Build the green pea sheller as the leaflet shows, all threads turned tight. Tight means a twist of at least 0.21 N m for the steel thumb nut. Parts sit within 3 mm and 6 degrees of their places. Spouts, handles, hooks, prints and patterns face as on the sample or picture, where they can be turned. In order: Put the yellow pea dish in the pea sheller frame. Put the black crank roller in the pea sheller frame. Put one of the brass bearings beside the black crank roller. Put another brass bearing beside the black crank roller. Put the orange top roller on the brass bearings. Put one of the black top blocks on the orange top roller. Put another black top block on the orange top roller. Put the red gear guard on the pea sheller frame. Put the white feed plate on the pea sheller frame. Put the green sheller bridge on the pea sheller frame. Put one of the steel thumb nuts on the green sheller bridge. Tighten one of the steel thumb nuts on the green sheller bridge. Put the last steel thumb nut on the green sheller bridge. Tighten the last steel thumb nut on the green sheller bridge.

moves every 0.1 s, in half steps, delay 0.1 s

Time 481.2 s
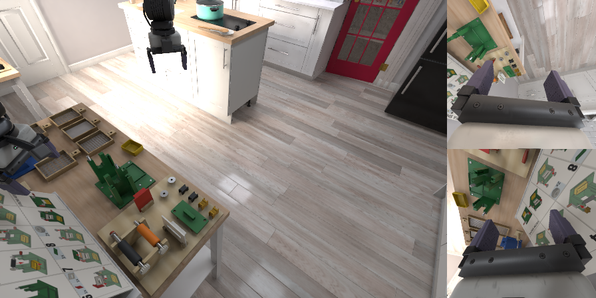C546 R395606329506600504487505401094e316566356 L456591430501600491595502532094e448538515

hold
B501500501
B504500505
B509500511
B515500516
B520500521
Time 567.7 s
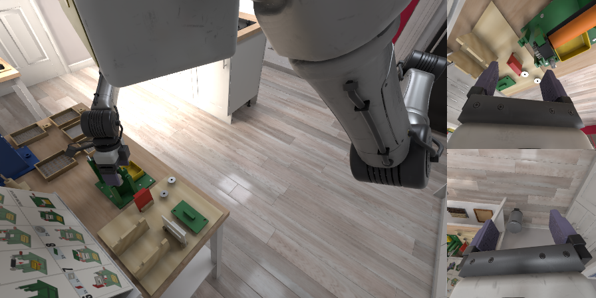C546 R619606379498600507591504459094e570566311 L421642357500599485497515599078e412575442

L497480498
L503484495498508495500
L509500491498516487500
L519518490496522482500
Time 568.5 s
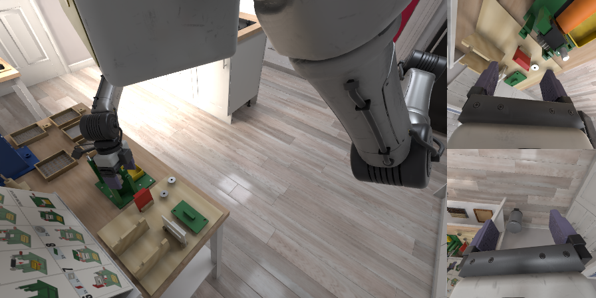C546 R619606379498600507591504459094e570566311 L426646354513597479523518596078e418577442

L520524493497528476500
L519522495499528477500e501502494
L517522494501528478500e496502491
L519522495502526476500
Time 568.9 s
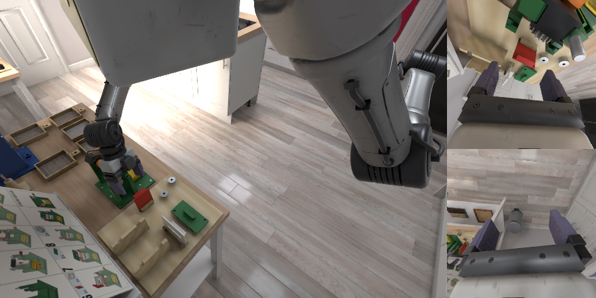C546 R619606379498600507591504459094e570566311 L430651353525593474545513589078e419578440

L522522494501526473500
L522520494501522478500e508506490
L517516494503518483500e491502491
L509510496501512489500e486500492
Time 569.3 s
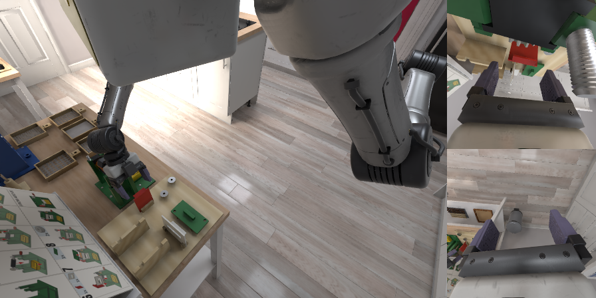C546 R619606379498600507591504459094e570566311 L435656351535589470561502579078e420579438

hold
hold
hold
hold
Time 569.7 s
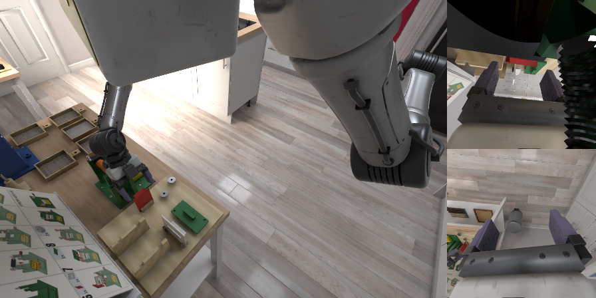C546 R619606379498600507591504459094e570566311 L435656351537588469564500577078e419579438

hold
L501510498501498498500
L502522497
L507530492498498499500
L512532491
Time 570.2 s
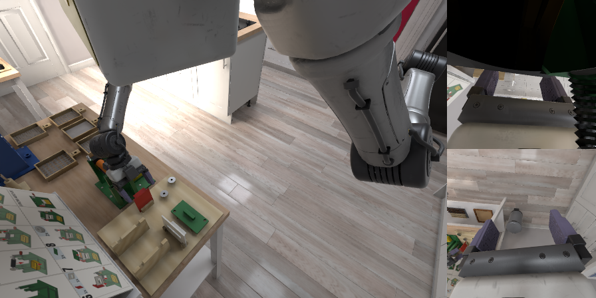C546 R619606379498600507591504459094e570566311 L435659351538587470563500578078e420580436

L513528489
L511522492
L506514497
hold
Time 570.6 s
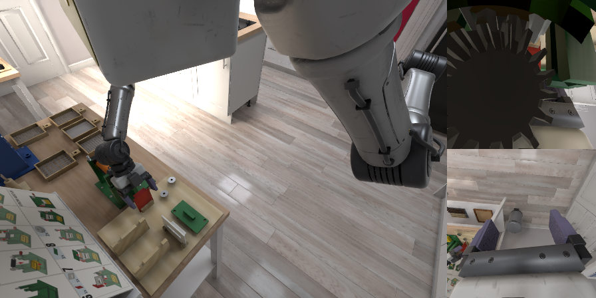C546 R619606379498600507591504459094e570566311 L438665349538587469563500578078e421582432

hold
L498498499500500500460
L500500500500500500460
L500500500500500500460
